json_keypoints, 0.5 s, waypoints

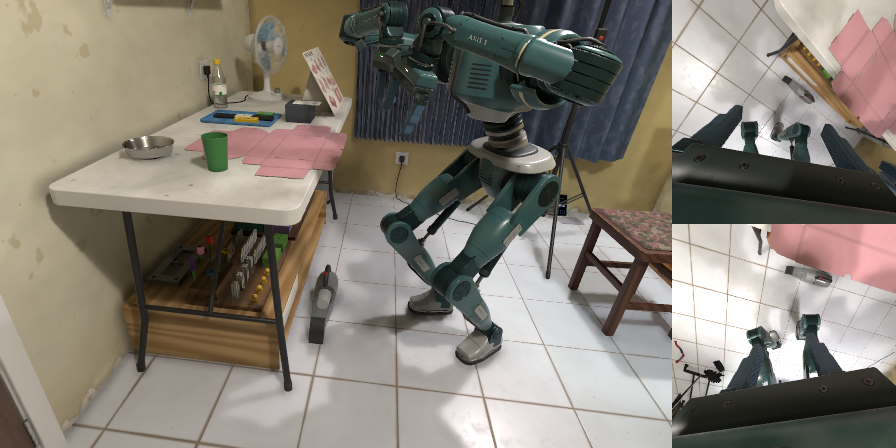R 339 -69 952, 0 1 -100, -1 -100 -1, 60. L 423 153 949, 17 -27 -95, -5 -96 26, 110. Base. Camera 909 978 1153, -34 -82 -47, -93 36 4
{"right": {"points": [338.2, -69.2, 1072.1, 338.9, -28.6, 952.3, 338.3, -108.4, 951.9]}, "left": {"points": [403.1, 185.4, 1062.6, 420.6, 90.6, 965.9, 426.4, 215.9, 931.7]}, "base": [0.0, 0.0, 0.000]}

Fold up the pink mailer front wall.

{"right": {"points": [339.0, -69.9, 1071.7, 339.5, -29.2, 952.0, 338.9, -109.0, 951.5]}, "left": {"points": [404.0, 184.7, 1062.7, 421.4, 90.1, 965.9, 427.2, 215.5, 931.8]}, "base": [56.6, -40.4, -0.271]}
